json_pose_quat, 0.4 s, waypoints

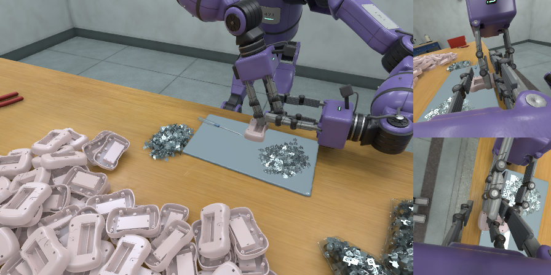R 635 139 799, 7 44 -89, 100 -2 7, 44. L 671 152 821, -7 -99 -8, -100 7 -1, 44. Camera 1264 194 1193, -73 -28 -63, -37 93 2
{"right": {"position": [0.635, 0.139, 0.799], "rotation": [0.136, -0.690, -0.685, -0.187], "gripper": 0.044}, "left": {"position": [0.671, 0.152, 0.821], "rotation": [0.493, 0.501, -0.539, 0.463], "gripper": 0.044}}

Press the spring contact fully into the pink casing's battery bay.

{"right": {"position": [0.633, 0.138, 0.787], "rotation": [0.141, -0.693, -0.684, -0.178], "gripper": 0.043}, "left": {"position": [0.672, 0.152, 0.821]}}
